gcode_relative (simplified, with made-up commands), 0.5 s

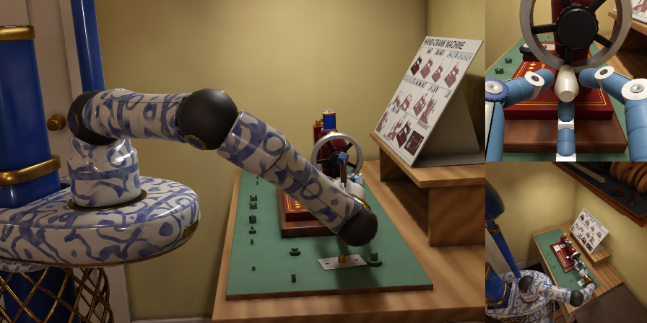R 471 258 125, -38 92 -1, 80 33 -50, 28, tips 0 -22 147, 20 12 147, -19 11 147. Base. Camera 797 -922 482, -41 88 -23, 91 40 -7

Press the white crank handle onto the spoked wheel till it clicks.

G91 G1 X3.8 Y-2.0 Z-1.0 A0.0 B0.0 C0.0 S31.3
M100 (thumb) 0.0 -1.2 0.1
